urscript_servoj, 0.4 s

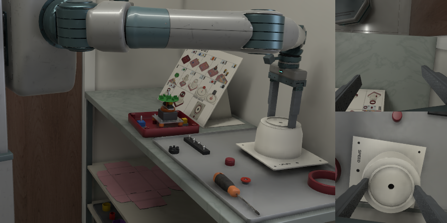R joints 93 45 -100 77 -86 83 -134, 704 -368 135, 0 0 -100, 23 97 0, 97. L joints 107 62 -98 95 99 -96 33, 596 445 267, 0 0 -100, 0 100 0, 128. Torso joints 768. Base. Camera -429 -1273 554, 58 76 -28, 81 -59 5
servoj([1.6270, 0.7788, -1.7434, 1.3443, -1.5007, 1.4468, -2.3475]) # right
rq_move(63) # right
servoj([1.8631, 1.0774, -1.7040, 1.6579, 1.7193, -1.6810, 0.5804]) # left
rq_move(0) # left
set_torso([0.768])
set_base([0.000, 0.000, 0.0000])

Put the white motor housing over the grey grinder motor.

servoj([1.7347, 0.7288, -1.7299, 1.4908, -1.4451, 1.5280, -1.8249]) # right
rq_move(82) # right
servoj([1.8618, 1.0783, -1.7046, 1.6590, 1.7183, -1.6791, 0.5806]) # left
set_torso([0.769])
set_base([0.000, 0.000, 0.0003])
